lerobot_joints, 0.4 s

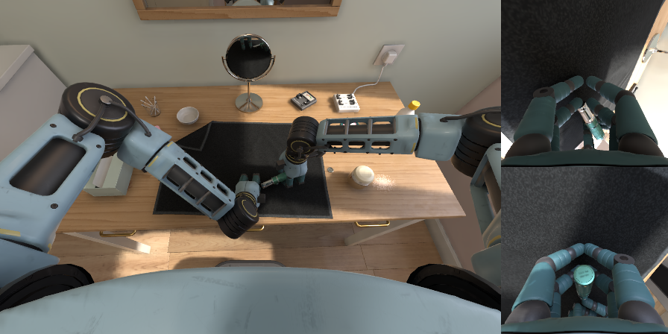R joints 79 37 -109 104 -106 68 54, 417 -123 24, 0 0 -100, -95 -31 0, 0, tips 19 -6 130, 19 6 130, -19 5 130, -19 -7 130. L joints 83 7 -133 115 -161 77 138, 389 -6 26, 67 -14 -73, 74 4 67, 3, tips 19 10 131, 19 -9 131, -19 -11 131, -19 11 131. Torso joints 685. Base. Head 0 60. Camera 120 -1 617, 49 0 -87, 0 -100 0
{"right_j1.pos": 78.7, "right_j2.pos": 36.7, "right_j3.pos": -108.9, "right_j4.pos": 103.6, "right_j5.pos": -106.4, "right_j6.pos": 67.6, "right_j7.pos": 53.6, "right_grip.pos": 0, "right_thumb_x.pos": 18.7, "right_thumb_y.pos": -6.3, "right_thumb_z.pos": 129.9, "right_index_x.pos": 18.6, "right_index_y.pos": 5.7, "right_index_z.pos": 129.8, "right_middle_x.pos": -18.6, "right_middle_y.pos": 5.0, "right_middle_z.pos": 129.5, "right_ring_x.pos": -18.6, "right_ring_y.pos": -7.3, "right_ring_z.pos": 129.6, "left_j1.pos": 83.1, "left_j2.pos": 6.5, "left_j3.pos": -132.9, "left_j4.pos": 115.2, "left_j5.pos": -161.1, "left_j6.pos": 76.7, "left_j7.pos": 137.7, "left_grip.pos": 3, "left_thumb_x.pos": 18.6, "left_thumb_y.pos": 9.9, "left_thumb_z.pos": 131.0, "left_index_x.pos": 18.6, "left_index_y.pos": -9.2, "left_index_z.pos": 131.5, "left_middle_x.pos": -18.6, "left_middle_y.pos": -10.7, "left_middle_z.pos": 130.9, "left_ring_x.pos": -18.6, "left_ring_y.pos": 10.7, "left_ring_z.pos": 130.6, "t1.pos": 684.6, "forward.pos": 0.0, "left.pos": 0.0, "turn_left.pos": 0.0, "pan.pos": 0.0, "tilt.pos": 60.2}

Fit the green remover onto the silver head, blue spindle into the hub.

{"right_j1.pos": 78.4, "right_j2.pos": 36.6, "right_j3.pos": -108.9, "right_j4.pos": 103.6, "right_j5.pos": -106.8, "right_j6.pos": 67.3, "right_j7.pos": 53.8, "right_grip.pos": 31, "right_thumb_x.pos": 18.7, "right_thumb_y.pos": -25.4, "right_thumb_z.pos": 131.0, "right_index_x.pos": 18.6, "right_index_y.pos": 24.5, "right_index_z.pos": 130.7, "right_middle_x.pos": -18.6, "right_middle_y.pos": 25.1, "right_middle_z.pos": 130.7, "right_ring_x.pos": -18.6, "right_ring_y.pos": -24.4, "right_ring_z.pos": 130.7, "left_j1.pos": 87.0, "left_j2.pos": 10.2, "left_j3.pos": -123.8, "left_j4.pos": 112.7, "left_j5.pos": -134.4, "left_j6.pos": 68.4, "left_j7.pos": 127.2, "left_grip.pos": 32, "left_thumb_x.pos": 18.6, "left_thumb_y.pos": 24.6, "left_thumb_z.pos": 130.9, "left_index_x.pos": 18.6, "left_index_y.pos": -27.5, "left_index_z.pos": 131.1, "left_middle_x.pos": -18.6, "left_middle_y.pos": -23.8, "left_middle_z.pos": 131.0, "left_ring_x.pos": -18.6, "left_ring_y.pos": 24.3, "left_ring_z.pos": 131.1, "t1.pos": 684.5, "forward.pos": -0.1, "left.pos": 0.1, "turn_left.pos": 0.0, "pan.pos": -0.1, "tilt.pos": 60.2}
